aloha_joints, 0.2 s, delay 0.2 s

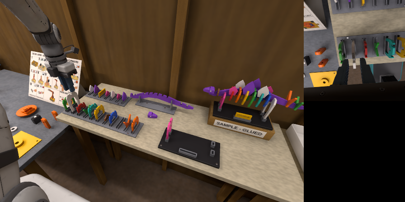R joints -41 33 99 0 49 41, 475 362 127, 0 0 -100, 0 -100 0, 22. Torso joints 505. Base. Camera 109 -178 471, 74 29 -61, 37 -93 1
[-0.717, 0.570, 1.721, 0.001, 0.853, 0.716, 0.20, 0.505, 0.000, 0.000, 0.000]

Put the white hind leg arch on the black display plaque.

[-0.721, 0.610, 1.740, 0.002, 0.793, 0.719, 0.20, 0.505, 0.000, 0.000, 0.000]
